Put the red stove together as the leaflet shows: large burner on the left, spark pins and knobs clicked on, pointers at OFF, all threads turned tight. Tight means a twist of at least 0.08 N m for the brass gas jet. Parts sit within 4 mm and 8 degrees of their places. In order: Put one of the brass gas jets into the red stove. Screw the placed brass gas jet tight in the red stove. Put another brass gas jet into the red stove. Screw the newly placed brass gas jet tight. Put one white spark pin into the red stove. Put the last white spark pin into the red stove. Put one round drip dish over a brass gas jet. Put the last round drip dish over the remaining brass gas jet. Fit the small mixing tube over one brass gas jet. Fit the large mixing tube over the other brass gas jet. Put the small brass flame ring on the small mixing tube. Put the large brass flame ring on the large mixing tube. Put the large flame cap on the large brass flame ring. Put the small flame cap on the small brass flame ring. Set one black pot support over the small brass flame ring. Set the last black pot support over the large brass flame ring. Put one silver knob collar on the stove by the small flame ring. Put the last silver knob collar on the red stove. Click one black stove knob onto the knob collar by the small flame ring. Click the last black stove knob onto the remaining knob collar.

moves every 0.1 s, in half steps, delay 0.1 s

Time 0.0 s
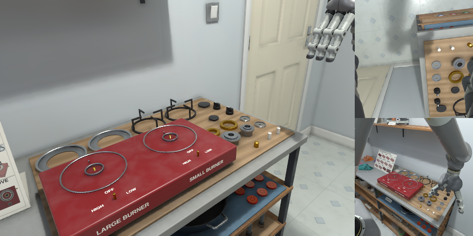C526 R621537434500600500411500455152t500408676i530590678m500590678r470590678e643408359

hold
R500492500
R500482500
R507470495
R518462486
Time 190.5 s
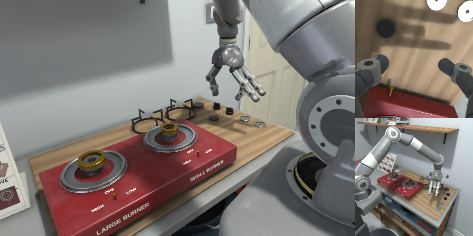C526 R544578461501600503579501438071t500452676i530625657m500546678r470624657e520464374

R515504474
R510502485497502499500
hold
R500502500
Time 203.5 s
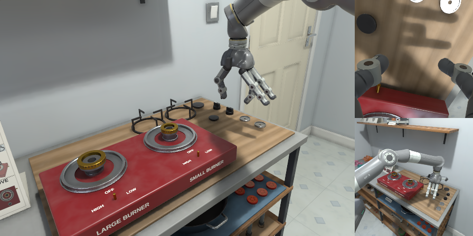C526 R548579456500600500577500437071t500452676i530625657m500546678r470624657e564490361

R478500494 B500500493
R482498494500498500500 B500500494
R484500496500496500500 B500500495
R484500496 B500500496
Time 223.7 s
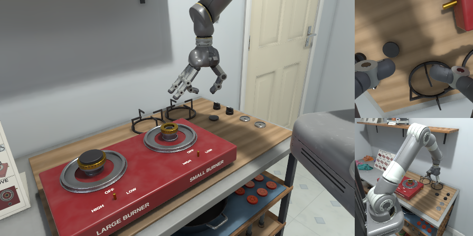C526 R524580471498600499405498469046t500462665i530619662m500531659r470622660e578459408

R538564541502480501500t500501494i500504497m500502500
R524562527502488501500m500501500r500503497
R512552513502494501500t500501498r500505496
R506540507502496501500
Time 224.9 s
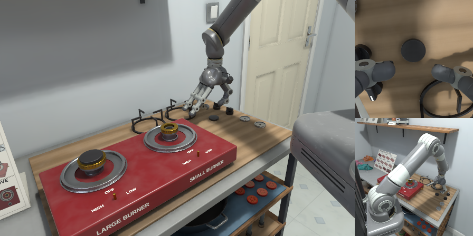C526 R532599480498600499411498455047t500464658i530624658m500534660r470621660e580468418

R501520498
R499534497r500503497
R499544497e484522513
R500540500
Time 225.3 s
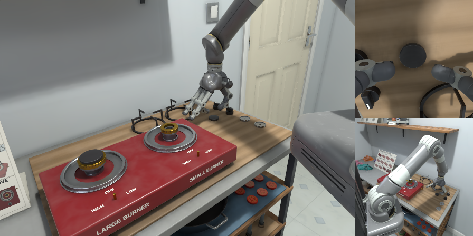C526 R532606479498600499411498455047t500464658i530624658m500534660r470620661e578472420

R500530500500498500500t500503499m500497500r500505496
R501518498t500501500i500500499
R501508498500500500500t500502499i500501499
Rt500502499i500501499m500496499r500503497
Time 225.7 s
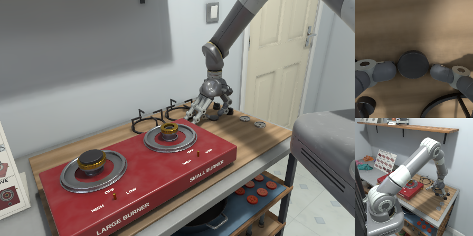C526 R532611479498600499411498455043t500465658i530621660m500531660r470622659e577474422

R500502500t500502500i500503497m500500501r500503497
Rt500506500m500497500r500502498
R500500500t500512501m500491501
Rt500502500i500503497m500497499r500502498
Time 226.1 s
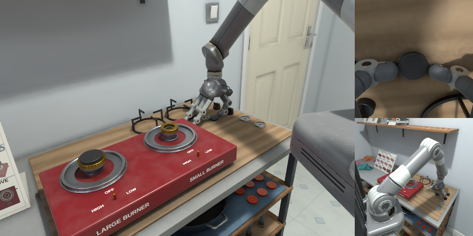C526 R532611479498600499411498455035t500470658i530621661m500528660r470622660e577474422

Rt500502499i500501499m500495498r500499500
Ri500498501m500494496r500497502
Rt500505497i500496503m500492497r500496503
Ri500496503m500492497r500497502
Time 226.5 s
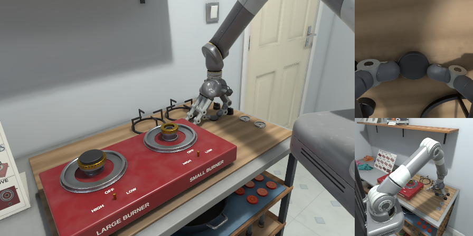C526 R532611479498600499411498455035t500469658i530615665m500528660r470614666e577474422

Rt500506497i500498502m500491497r500498501
Rt500507498i500499501r500499501
R500498500t500507497i500499501m500489496r500500499
R500492500i500497502r500501499
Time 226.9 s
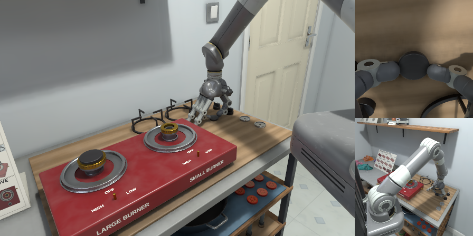C526 R532611479498600499411498455035t500470658i530612668m500528660r470609670e577474422

R500484500
R500466500i500497502r500493504
R499448497500502500500
R493430491500504500500i500498501
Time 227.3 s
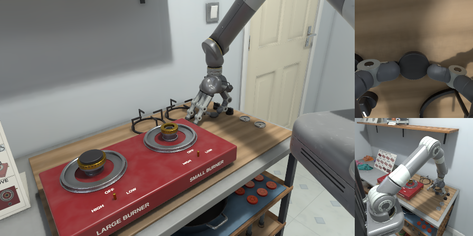C526 R532604479498600499411498455035t500470658i530608670m500528660r470605672e578470419

R487418480500506500500i500498501r500495503
R475416464500508500500i500498501r500495502
R465422452498512499500i500497502
R457436440498516499500i500496502
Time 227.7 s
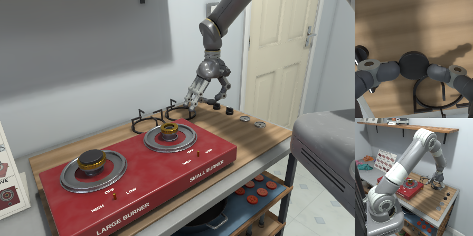C526 R527586472498600499408498461035t500470658i530606671m500528660r470598675e578459409

R450452431498520499500r500496501
R447466423499524497500
R444478419500526500500i500497501
R443488417500526500500
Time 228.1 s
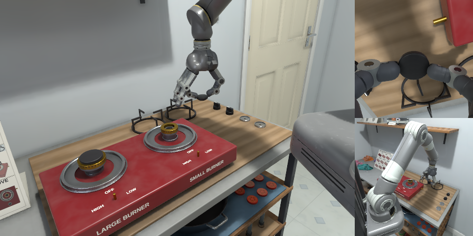C526 R515578455498600500402498478035t500470658i530602673m500528660r470594676e574452398

R443494417498526499500i500496502
R443498417498526499500i500496502
R442500419500526500500
R444500419499524502500
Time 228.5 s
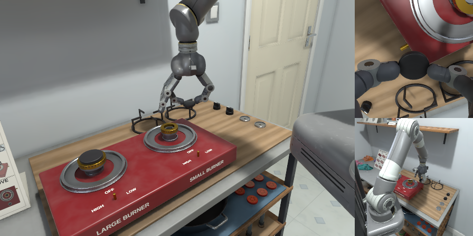C526 R502577437499600500400499499035t500470658i530597676m500528660r470594676e568450389

R447500423499520502500
R454500432500516500500i500498501
R462502444500512500500
R470502456497508501500
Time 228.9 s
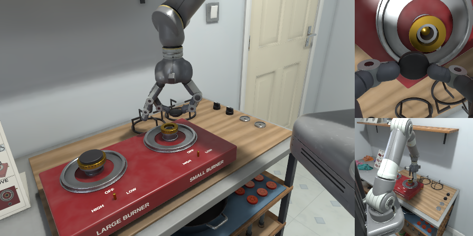C526 R492577421498600501401498512035t500470658i530596676m500528660r470594676e563449383

R477502467497506501500
R485502479
R492502488500502500500
hold
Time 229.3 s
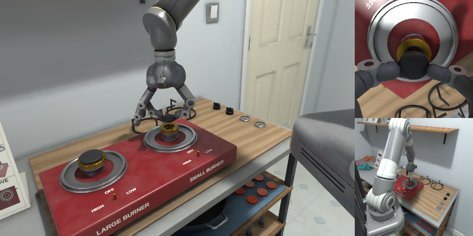C526 R488578416498600500401498516035t500470658i530595677m500528660r470594676e561449382

R500500500
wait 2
R502506501
R502514501
R502520501502500501500
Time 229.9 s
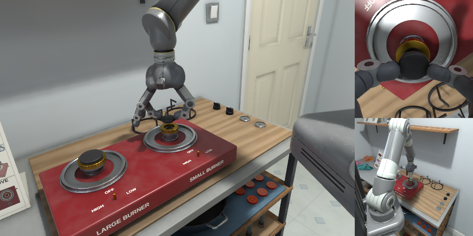C526 R488579416498600500401498516035t500470658i530595677m500528660r470594676e560450382

R501522498
R501518498
R502514501
R501508503
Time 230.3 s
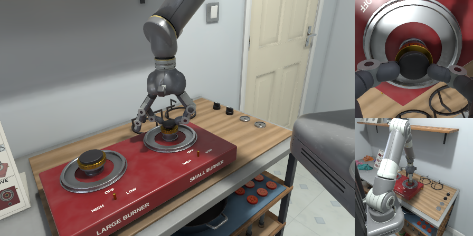C526 R488583416498600501401498516035t500470658i530595677m500528660r470594676e558451383

R500504500
R500502500
hold
hold
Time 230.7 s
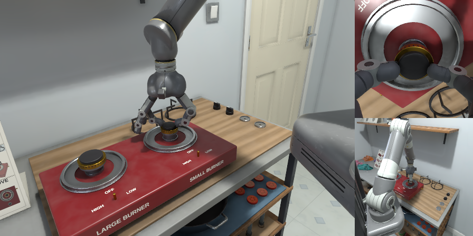C526 R488584416498600501401498516035t500470658i530595677m500528660r470594676e558452383

R500500500t500504498m500495498
R500498500t500500501m500499500
Rt500498500m500502500
R500494500t500497500m500503500
R500484500t500496500m500504500
R500476504i500511494r500511495
R504478527500496500500t500493504i500517491m500511509r500520489
